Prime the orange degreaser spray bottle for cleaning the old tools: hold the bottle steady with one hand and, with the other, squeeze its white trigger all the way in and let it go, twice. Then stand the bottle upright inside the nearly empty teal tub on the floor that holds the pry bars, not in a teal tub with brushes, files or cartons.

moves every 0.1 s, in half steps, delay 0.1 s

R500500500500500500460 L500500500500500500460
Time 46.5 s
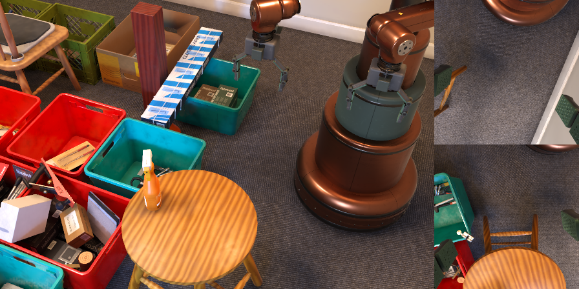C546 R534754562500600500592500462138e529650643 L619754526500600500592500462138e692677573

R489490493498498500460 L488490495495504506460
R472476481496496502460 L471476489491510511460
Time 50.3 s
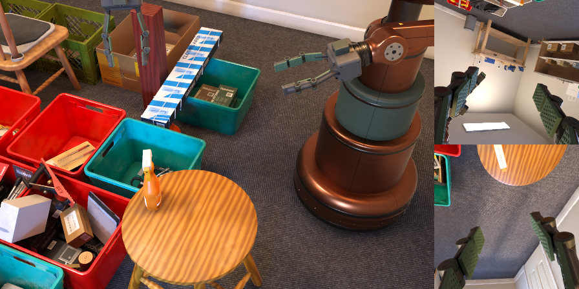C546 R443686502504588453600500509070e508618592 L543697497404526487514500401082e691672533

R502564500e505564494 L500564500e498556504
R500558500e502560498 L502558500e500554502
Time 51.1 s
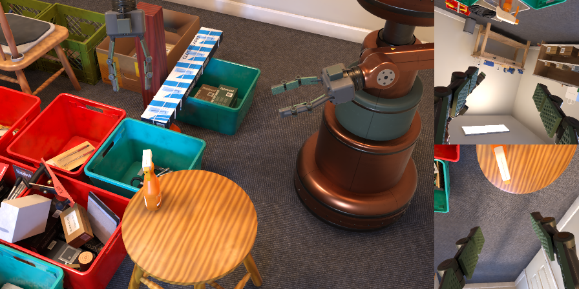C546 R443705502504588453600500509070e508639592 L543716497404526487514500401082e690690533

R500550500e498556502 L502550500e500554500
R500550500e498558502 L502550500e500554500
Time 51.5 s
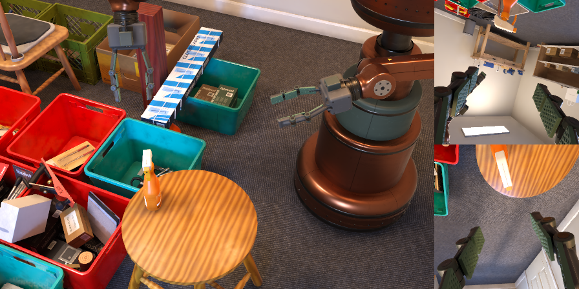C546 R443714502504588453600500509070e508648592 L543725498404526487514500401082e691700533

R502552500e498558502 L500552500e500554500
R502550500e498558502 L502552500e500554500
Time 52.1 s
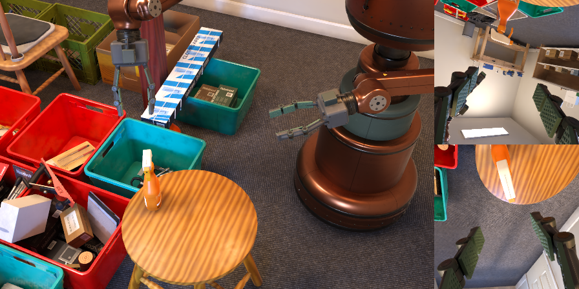C546 R443727502504588453600500509070e508663593 L543738497404526487514500401082e691713533

R502548500e496558504 L500550500e500556498
R500548500e496556504 L500548502e500556500
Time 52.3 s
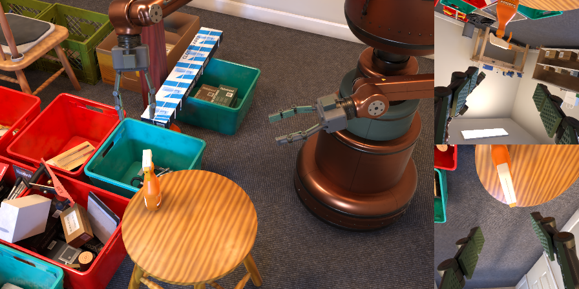C546 R444731502504588453600500509070e507668593 L543743497404526487514500401082e691718533

R500550502e496556504 L502550502e500556500
R500550502e496558504 L500550502e500556500
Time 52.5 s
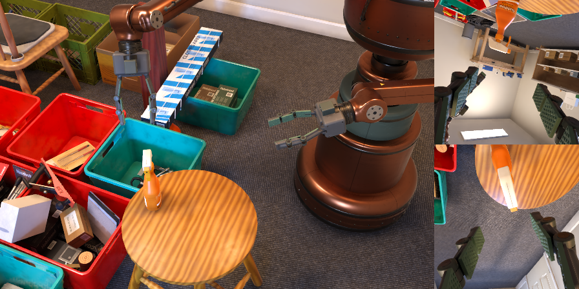C546 R443735502504588453600500509070e507673594 L543747497404526487514500401082e691723532

R502550500e496558504 L500550500e500556498
R502548500e496558504 L500548500e500556498
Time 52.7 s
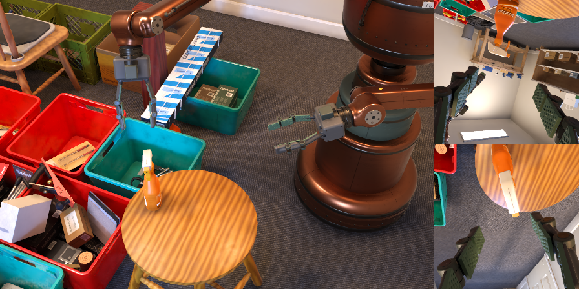C546 R443740502504588453600500509070e506678594 L543751498404526487514500401082e691728533

R502548498e496558504 L502546500e500556498
R502546500e494558503 L502546500e502556498
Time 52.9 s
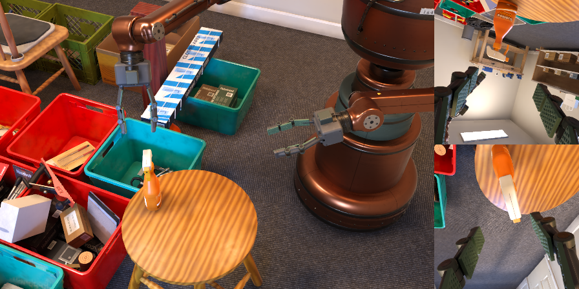C546 R443744502504588453600500509070e506683595 L543755498404526487514500401082e691732532

R502542500e493556505 L502544500e502556498
R500536500e491554507 L500538498e500556496
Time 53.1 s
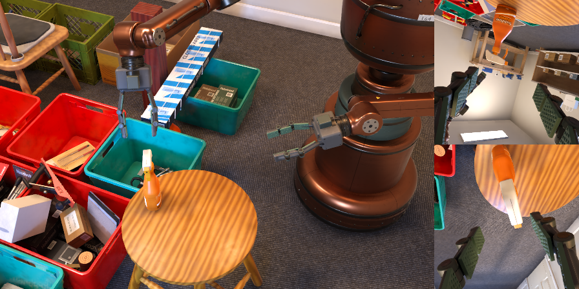C546 R444748502504588453600500509070e506688595 L543760498404526487514500401082e691737532

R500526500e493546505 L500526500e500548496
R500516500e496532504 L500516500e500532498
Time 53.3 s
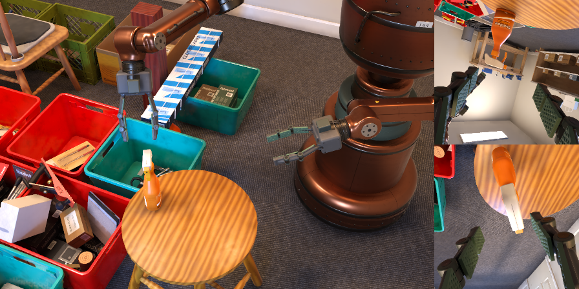C546 R443751502504588453600500509070e505693596 L543763498404526487514500401082e691742532

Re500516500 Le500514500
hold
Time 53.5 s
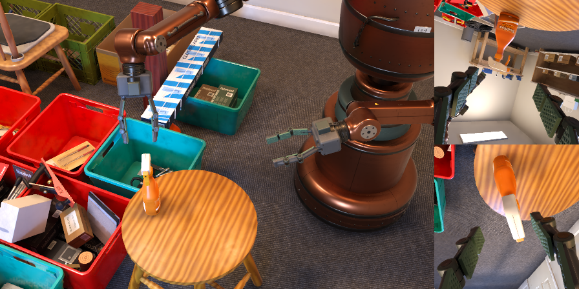C546 R443753502504588453600500509070e504697596 L543764497404526487514500401082e691746532

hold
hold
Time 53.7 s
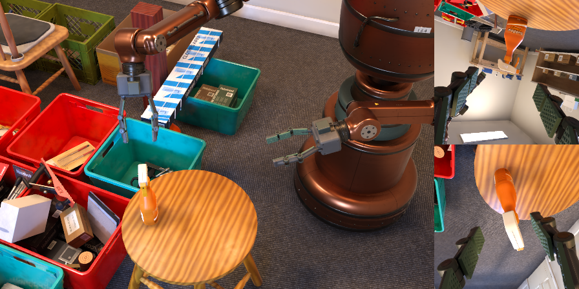C546 R443752502504588453600500509070e504697596 L543764498404526487514500401082e691746532

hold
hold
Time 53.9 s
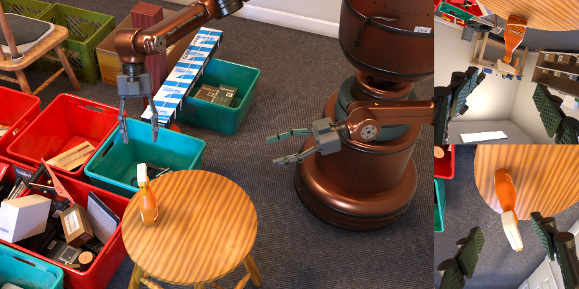C546 R443753502504588453600500509070e505697596 L543764498404526487514500401082e691746532

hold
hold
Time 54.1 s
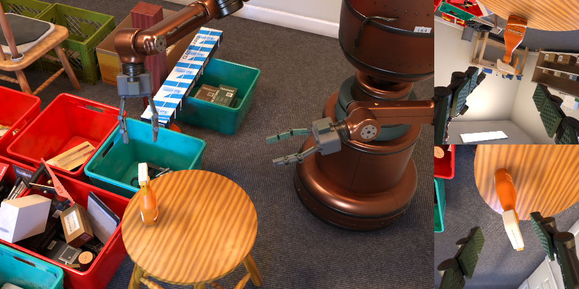C546 R443753502504588453600500509070e505697596 L543764498404526487514500401082e691746532

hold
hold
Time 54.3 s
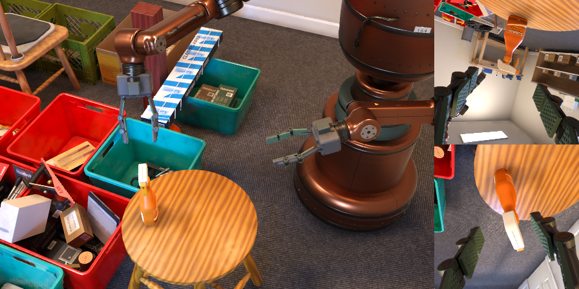C546 R443753502504588453600500509070e505697596 L543764498404526487514500401082e691746532

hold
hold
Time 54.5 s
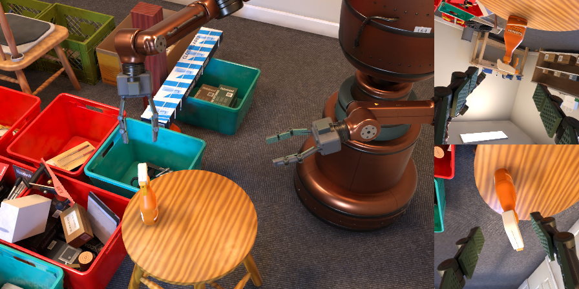C546 R443753502504588453600500509070e505697596 L543764498404526487514500401082e691746532

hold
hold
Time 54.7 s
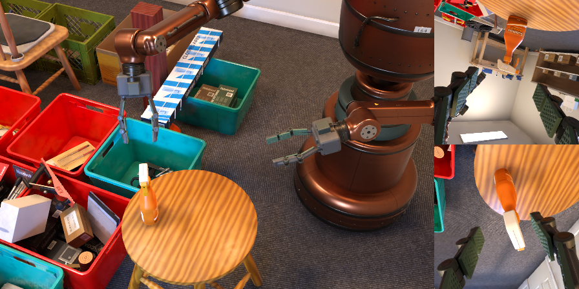C546 R443753502504588453600500509070e505697596 L543764498404526487514500401082e691746532

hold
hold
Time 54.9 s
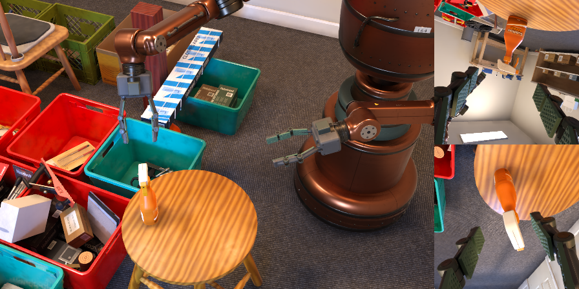C546 R443753502504588453600500509070e505697596 L543764498404526487514500401082e691746532

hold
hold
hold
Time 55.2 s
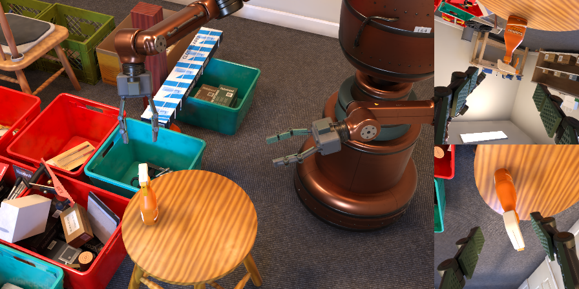C546 R443753502504588453600500509070e505697596 L543764498404526487514500401082e691746532

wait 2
R502506500e500508500 L500506500e500506500
R502522500e500528498 L502522500e500522500
R502544500502500500500e500550496 L502542500e500542500
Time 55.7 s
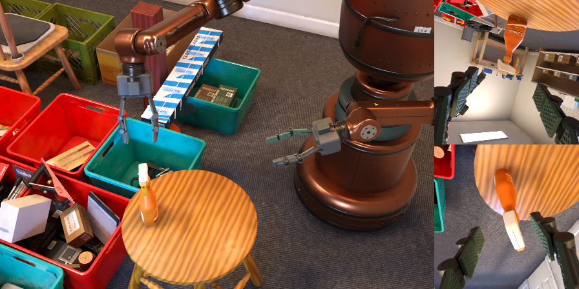C546 R443753502504588453600500509070e505697596 L543765498404526487514500401082e691746532

R500560500e500566496 L502560500e500556502
R500564500e498570498 L500564498e500560502
